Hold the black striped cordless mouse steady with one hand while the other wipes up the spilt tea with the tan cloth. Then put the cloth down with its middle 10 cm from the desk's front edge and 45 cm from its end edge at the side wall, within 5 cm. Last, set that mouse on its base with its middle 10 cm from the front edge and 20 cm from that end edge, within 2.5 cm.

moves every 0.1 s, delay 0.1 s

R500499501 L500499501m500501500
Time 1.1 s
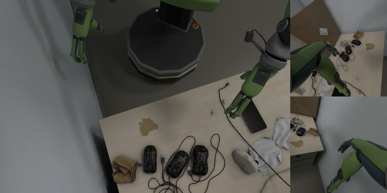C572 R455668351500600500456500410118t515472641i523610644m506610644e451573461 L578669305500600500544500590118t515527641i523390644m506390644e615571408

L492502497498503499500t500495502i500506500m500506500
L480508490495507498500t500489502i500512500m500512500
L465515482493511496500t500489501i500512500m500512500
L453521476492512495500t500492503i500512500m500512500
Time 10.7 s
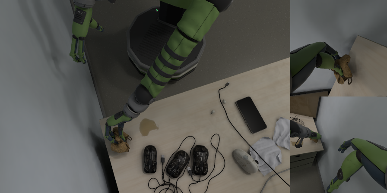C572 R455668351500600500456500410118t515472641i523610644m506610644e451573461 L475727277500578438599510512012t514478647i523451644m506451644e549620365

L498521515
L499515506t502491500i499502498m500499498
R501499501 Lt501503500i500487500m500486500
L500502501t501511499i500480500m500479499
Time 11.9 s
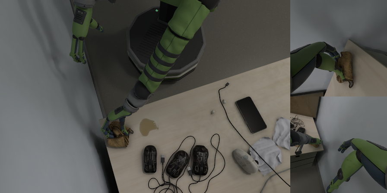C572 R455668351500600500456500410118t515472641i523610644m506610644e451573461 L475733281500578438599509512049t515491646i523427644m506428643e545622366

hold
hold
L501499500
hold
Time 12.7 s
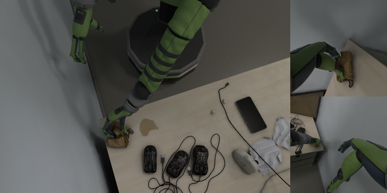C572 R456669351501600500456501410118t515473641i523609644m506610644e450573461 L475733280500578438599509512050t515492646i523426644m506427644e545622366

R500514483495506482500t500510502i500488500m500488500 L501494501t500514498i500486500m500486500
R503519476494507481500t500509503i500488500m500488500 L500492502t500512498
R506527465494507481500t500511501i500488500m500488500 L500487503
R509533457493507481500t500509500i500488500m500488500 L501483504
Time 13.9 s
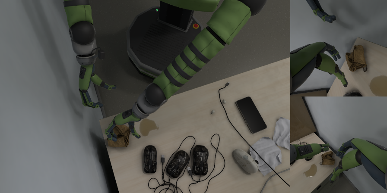C572 R466700308547583472438509422074t515495644i523583644m506584644e451600425 L487716272498585448600506506078t515506644i523413644m506413644e577623356

R514539450489508496500 L546497461508504500500
R515538451488508497500m500501500 L544499463508504500500
R514535456488508498500 L539501467508504500500
R514530462487508500500 L532504473507504500500
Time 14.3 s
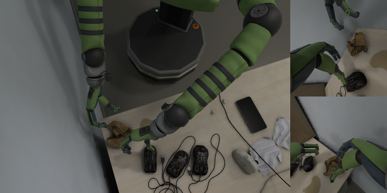C572 R470714291548577458431503427073t515497644i523584644m506585644e468615411 L502716260496590456600506502078t515506644i523413644m506413643e591640350

R512523470486507501500 L523507481507504500500
R510517477486507501500e566545483 L514510488507504500500
R506509485e547534490 L507508495
R503503493494503501500e527520495
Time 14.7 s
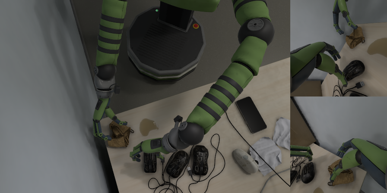C572 R474721281544571445426493433073t515497644i523584644m506585644e488629405 L508720255494593464600506498078t515506644i523413644m506413643e589650349

Re511509498
R500498501
hold
hold
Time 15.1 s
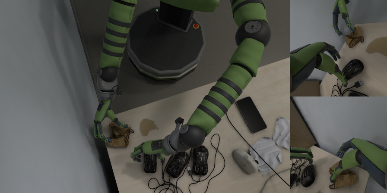C572 R474721280543569442426491434073t515497644i523584644m506585644e491630404 L509720255494593464600506497078t515506644i523413644m506413644e589650349

hold
hold
R499498502 L498498502
R499498503
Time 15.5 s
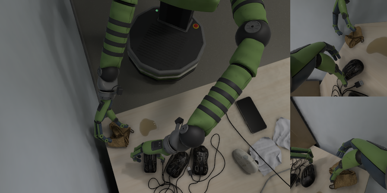C572 R474721280543570442426491434073t515497644i523584644m506585644e492630404 L508720255494593464600506497078t515506644i523413644m506413644e589650349

hold
L499498502
R500498501
hold
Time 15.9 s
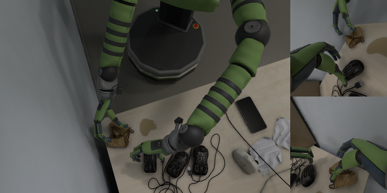C572 R474720281543570442426491434073t515497644i523584644m506585644e492630405 L508720255494593464600506497078t515506644i523413644m506413643e589650349

hold
R500510501 L500510502500500499500
R500521501 L500521502
R500530502 L500530502
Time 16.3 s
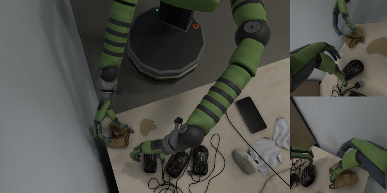C572 R474723281543570442426491434073t515497644i523584644m506585644e492632404 L508723255494593464600505497078t515506644i523413644m506413643e588651348

R500529501499499499500 L500529501500499500500
R500524502 L500524501
R500517501 L500520502
R500510502 L500512502500500500500
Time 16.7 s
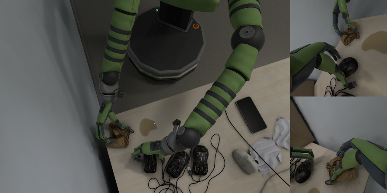C572 R474732281544569442426491433073t515497644i523584644m506585644e492639402 L508732255495593464600505498078t515506644i523413644m506413643e587657348

hold
hold
hold
Rm500499500
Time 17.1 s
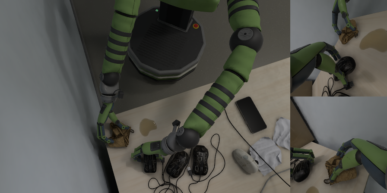C572 R474733281544569442426491433073t515497644i523584644m506585644e492640402 L508734255495593464600505498078t515506644i523413644m506413643e587658348

hold
R499501501t500505501i500495500m500495500 L500499501t500495501i500505500m500505500
R499503501m500495500 L500501501
R500505501t500505501i500495500m500495500e503509499 Lt500491501i500510500m500509500
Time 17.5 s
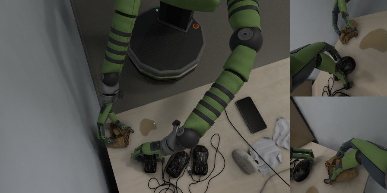C572 R474734281544569442426491433066t516500645i523581644m506581644e492641402 L508734255495593464600505498071t515502645i523416644m506417644e587658348

R500503501t499505501i500495500m500495500e504508499 Lt500488501i500512500m500512500
Ri500495500m500495500e502506499 Lt500502500i500512500m500512500
Rt499504501i500495500m500495500 Lt500499501i499502500m500498500
Rt499504500i500495500m500495500 Lt500491502i499503499m500497499
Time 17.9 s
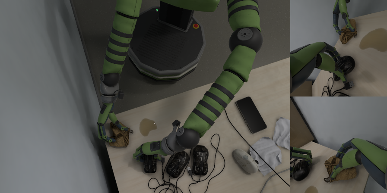C572 R474734281544569442426491433057t516504646i523575644m507577644e493642402 L508734255495593464600505498059t515500645i523425644m506426644e587658348

Ri500495500m499495500 Lt501482503i499503499m500499499
Rt499504500i500495500m499495500 Lt501491501i500503499m500501499
Rt499505501i500495500m499495500 Lt501493500i499508498m500503499
Rt499505501i500495500m500495500 Lt501493501i499510498
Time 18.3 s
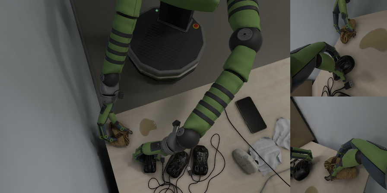C572 R474734281544569442426491433047t515508646i523568644m506572644e493642402 L508734255495593464600505498056t514493646i523422644m506423643e587658348

Rt499505500i500495500m500495500 Lt501490501i499511498m500504499
Ri500495500m500494500 Lt501489502m500504500
Rt500504500i500495500m500494500 Lt501488502i499511498
Rt500505500i500494500m500494500
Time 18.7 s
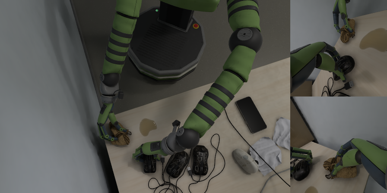C572 R474734281544569442426491433035t515513646i523561644m507566644e493642402 L508734255495593464600505498055t514493647i523422644m506424644e587658348

Rt500505500i500494499m499494499 Lt502486502i499512498m500505499
Rt499505500i500494499m499494499
Rt499505500i500494500m499494500
Rt500505500m500495500
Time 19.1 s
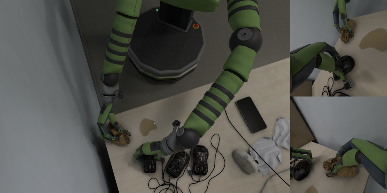C572 R474734281544569442426491433027t515517647i524557644m506562644e493642402 L508734255495593464600505498054t515492647i523422644m506424644e587658348

Rt500501500i499494500m500494500
Rt500499500i499492499m500499499
Ri499492499
Ri500495499
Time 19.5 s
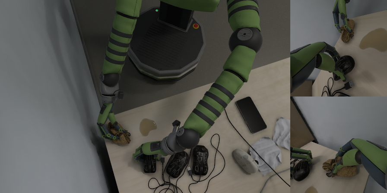C572 R474734281544569442426491433025t515516646i523552645m507560644e493642402 L508734255495593464600505498054t515492647i523422644m506424644e587658348

Rt500512501i498492496m499495499
Rt501524500i497486492m499491497
Rt502534499i496481490m499489496
Rt502532498m500490496
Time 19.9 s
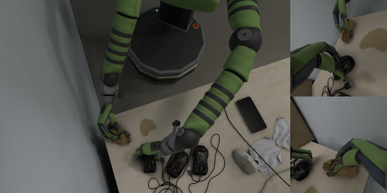C572 R474734281544569442426491433016t515522647i524550644m506556642e493642402 L508734255495593464600505498054t515492647i523422644m506424644e587658348

Rt502531498i495481491m500491497
Rt502531497 Lt502488501
Ri495480491m499491497
hold
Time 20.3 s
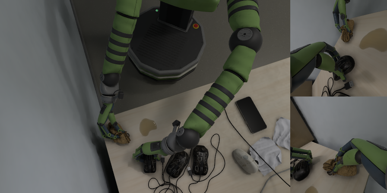C572 R474734281544569442426491433014t514523647i523550644m506555642e493642402 L508734255494593464600505498054t515493647i523423644m506424644e587658348

Rt503531497
Ri494480490m500490496
R508501504
R519500506i497479490
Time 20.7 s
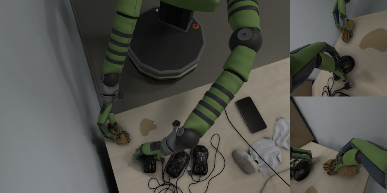C572 R474734281544568442426491433013t510524646i516549644m506554643e493642402 L508734255495593464600505498054t515493647i523423644m506424644e587658348

R526501508t506531498
R529501508
R529501509t504532497
R531502511m499490496
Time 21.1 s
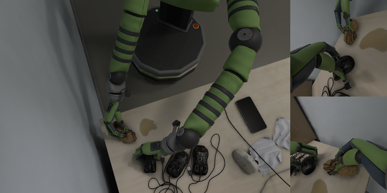C572 R483734283544569442426491433013t513524647i524548644m507554643e501640403 L508734255494593464600505498054t515493647i523423644m506424644e587658348

R537502513i494480490
R542502515
R547502517i497479489
R548503518
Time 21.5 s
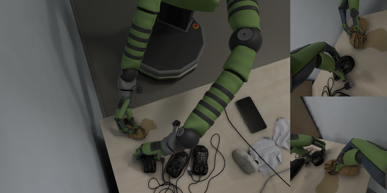C572 R495734287544568442426491433012t508524646i515549644m506554642e513639406 L508734255495593464600505498054t515493647i523423644m506424644e587658348

R549504519i503478490
R550504519
R544503523
R535503527
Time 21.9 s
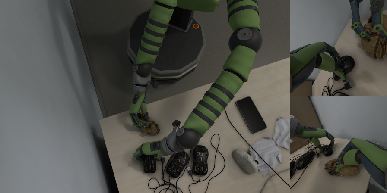C572 R511734293544568442426491433012t508524646i515549644m506554642e526638412 L508734255495593464600505498054t515493647i523423644m506424644e587658348

R511503521
R485503510
R464503498
R452503491 L499500501
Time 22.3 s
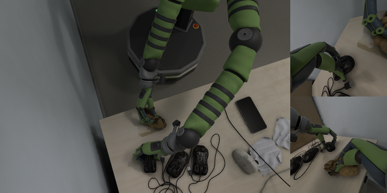C572 R511734296544568442426491433012t508523646i516548644m506553642e527636413 L508734255495593464600505498054t515493647i523423644m506424644e587659348

R449503487 Lt501488501i500512498m500503500
R449503485
R454503480 L500500501
R463503474
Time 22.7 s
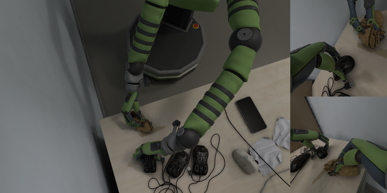C572 R496734291544568442426491433012t508523646i516548644m506553642e513636407 L508734255495593464600505498055t515493646i524423644m506424644e586659348

R485502473
R508502478
R530502490
R544502502
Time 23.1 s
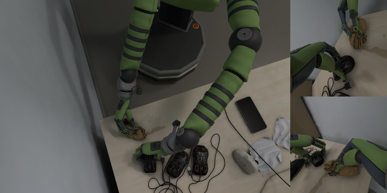C572 R494734284544569442426491433012t508523646i516548644m506553642e508640405 L508734255494593464600505498055t515493646i524423644m506424644e587659348

R549502511 L499500502
R551502516
R550503518
R550503520
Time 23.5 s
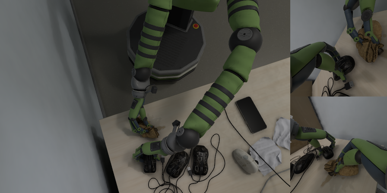C572 R510734287544569442426491433012t508523646i516548644m506553642e521640409 L508734255494593464600505498055t515493646i524423644m506424644e587658348

R541503526
R528503534
R506503535
R484503529
